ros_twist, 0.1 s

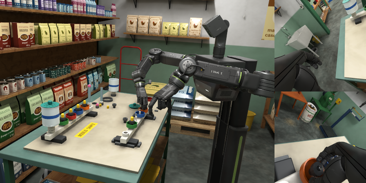R 457 -102 103, 0 -2 -100, -4 100 -2, 36, tips 13 15 104, 20 64 105, 5 64 105, -8 33 55, -18 33 50. L 529 408 265, 0 0 -100, -98 -21 0, 69, tips 13 2 105, 20 -80 105, 5 -80 105, -8 -33 55, -18 -33 50. Base. Camera 834 1244 598, -23 -93 -28, -97 23 5

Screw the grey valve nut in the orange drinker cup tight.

right_twist: {linear: {x: -0.005, y: 0.003, z: 0.004}, angular: {x: 0.01, y: 0.01, z: 1.01}}
right_gripper: {position: 0.036}
right_thumb: {thumb_x: 0.000, thumb_y: 0.000, thumb_z: 0.000}
right_index: {index_x: 0.000, index_y: 0.000, index_z: 0.000}
right_middle: {middle_x: 0.000, middle_y: 0.000, middle_z: 0.000}
right_ring: {ring_x: 0.000, ring_y: 0.000, ring_z: 0.000}
right_little: {little_x: 0.000, little_y: 0.000, little_z: 0.000}
left_twist: {linear: {x: 0.000, y: 0.000, z: 0.000}, angular: {x: 0.00, y: 0.00, z: 0.00}}
left_gripper: {position: 0.069}
left_thumb: {thumb_x: 0.000, thumb_y: 0.000, thumb_z: 0.000}
left_index: {index_x: 0.000, index_y: 0.000, index_z: 0.000}
left_middle: {middle_x: 0.000, middle_y: 0.000, middle_z: 0.000}
left_ring: {ring_x: 0.000, ring_y: 0.000, ring_z: 0.000}
left_little: {little_x: 0.000, little_y: 0.000, little_z: 0.000}
cmd_vel: {linear: {x: 0.000, y: 0.000}, angular: {z: 0.00}}
